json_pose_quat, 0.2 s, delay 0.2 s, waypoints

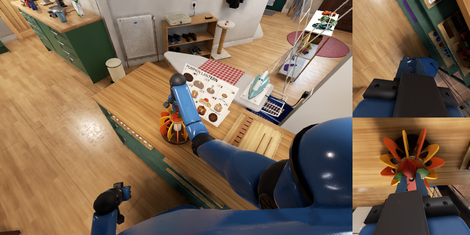R 625 -195 1069, 0 0 -100, -74 -68 0, 26. L 322 173 949, 37 -7 -93, -18 -98 0, 22. Base. Camera 101 -22 1741, 58 -18 -80, -30 -95 0
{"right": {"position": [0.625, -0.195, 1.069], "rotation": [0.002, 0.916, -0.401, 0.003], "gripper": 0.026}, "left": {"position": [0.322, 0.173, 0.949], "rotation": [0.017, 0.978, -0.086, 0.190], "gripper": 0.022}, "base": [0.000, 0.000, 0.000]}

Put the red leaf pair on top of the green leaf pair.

{"right": {"position": [0.625, -0.195, 1.053], "rotation": [0.001, 0.917, -0.398, 0.002], "gripper": 0.049}, "left": {"position": [0.322, 0.172, 0.948], "rotation": [0.017, 0.978, -0.090, 0.188]}, "base": [0.000, 0.000, 0.001]}
